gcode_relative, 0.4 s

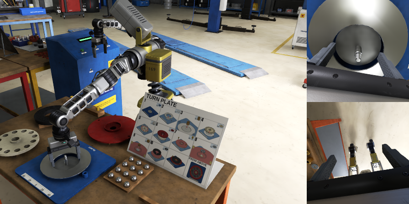R 403 -19 257, 0 0 -100, 0 -100 0, 110. L -1 778 40, 0 0 -100, 54 84 0, 100. Base. Camera -758 1421 793, 41 -80 -45, -89 -46 1

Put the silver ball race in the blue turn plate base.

T2 G91 G1 X-0.1 Y0.7 Z-9.7 A0.0 B0.0 C0.0 S110.0
